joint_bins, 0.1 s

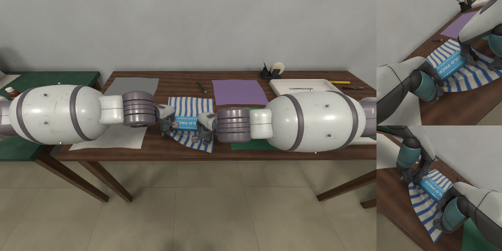R joints 112 49 -100 134 -147 74 -96, 600 -64 832, 6 2 -100, 98 21 7, 30, tips 21 33 153, 30 83 155, 6 85 156. L joints 108 51 -91 130 40 -75 74, 625 88 842, 1 1 -100, -98 21 -1, 0, tips 22 -52 151, 31 -70 153, 6 -67 152. Torso joints 375. Base. Head 0 49. Camera 232 0 1322, 66 0 -75, 0 -100 0

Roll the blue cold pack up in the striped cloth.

128 128 128 129 126 129 129 77 128 126 128 128 131 128 128 130 128 128 128 128 128 128 128 128 0 128 128 128 128 128 128 128 128 128 128 128 128 128 128 128
